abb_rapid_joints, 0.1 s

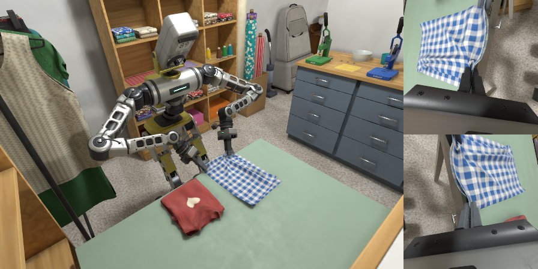R joints 70 54 -99 133 -153 52 -1, 398 -90 798, 54 42 -73, 80 0 60, 3. L joints 53 48 -81 132 -153 63 -9, 396 65 795, 54 -40 -74, -81 0 -59, 6. Torso joints 322. Base. Camera 1036 -527 1523, -68 47 -57, 60 79 -7
T_ROB_R: MoveAbsJ [70.4,54.4,-99.3,132.9,-153.1,52.4,-0.6], vmax, fine, tool0;
T_ROB_R: g_MoveTo 3.1;
T_ROB_L: MoveAbsJ [53.1,48.1,-80.9,131.8,-152.6,62.8,-9.0], vmax, fine, tool0;
T_ROB_L: g_MoveTo 5.8;
Set_torso [322.2];
Set_base [0.0,0.0,0.0];

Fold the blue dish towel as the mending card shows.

T_ROB_R: MoveAbsJ [70.3,54.1,-99.5,132.5,-152.4,52.4,-0.8], vmax, fine, tool0;
T_ROB_R: g_MoveTo 0.0;
T_ROB_L: MoveAbsJ [53.3,48.1,-80.8,131.5,-152.0,62.7,-9.2], vmax, fine, tool0;
T_ROB_L: g_MoveTo 8.8;
Set_base [0.2,0.0,0.0];
